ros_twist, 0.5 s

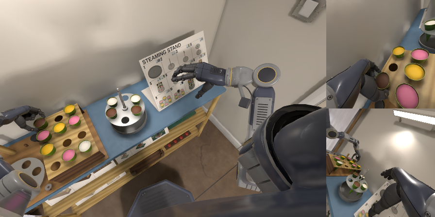R 410 -230 313, 35 45 -82, 50 65 57, 96, tips 15 -12 123, 21 106 124, 4 106 125, -13 107 122, -28 104 102. L 589 396 126, -8 -19 -98, -92 38 0, 34, tips 15 -13 124, 15 -80 125, 6 -43 74, -10 -40 66, -22 -39 60. Base. Camera 99 -24 734, 51 -19 -84, -34 -94 0

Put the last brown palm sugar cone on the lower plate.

right_twist: {linear: {x: 0.000, y: 0.000, z: 0.000}, angular: {x: 0.00, y: 0.00, z: 0.00}}
right_gripper: {position: 0.096}
right_thumb: {thumb_x: 0.000, thumb_y: 0.000, thumb_z: 0.000}
right_index: {index_x: 0.000, index_y: 0.000, index_z: 0.000}
right_middle: {middle_x: 0.000, middle_y: 0.000, middle_z: 0.000}
right_ring: {ring_x: 0.000, ring_y: 0.000, ring_z: 0.000}
right_little: {little_x: 0.000, little_y: 0.000, little_z: 0.000}
left_twist: {linear: {x: 0.000, y: 0.000, z: -0.004}, angular: {x: 0.00, y: 0.01, z: 0.00}}
left_gripper: {position: 0.028}
left_thumb: {thumb_x: 0.000, thumb_y: -0.004, thumb_z: 0.001}
left_index: {index_x: 0.001, index_y: 0.007, index_z: -0.001}
left_middle: {middle_x: 0.000, middle_y: 0.000, middle_z: 0.000}
left_ring: {ring_x: 0.000, ring_y: 0.000, ring_z: 0.000}
left_little: {little_x: 0.000, little_y: 0.000, little_z: 0.000}
cmd_vel: {linear: {x: 0.000, y: 0.000}, angular: {z: 0.000}}
